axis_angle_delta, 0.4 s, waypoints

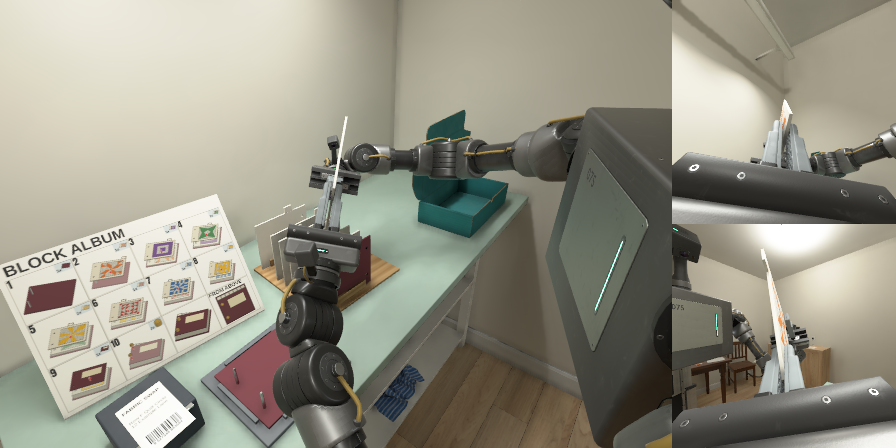R 533 -185 319, -30 91 28, 95 25 21, 4. L 487 -50 370, 7 -79 62, -94 -25 -21, 7. Base. Camera 299 459 620, 30 -82 -50, -95 -32 -5

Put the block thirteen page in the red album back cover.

right position: 0.0 0.0 0.0; gripper: 2.2
left position: 0.0 0.0 0.0; rotation: 0.73 0.43 -0.54 0.9; gripper: 0.0
base: 0.0 0.0 0.0
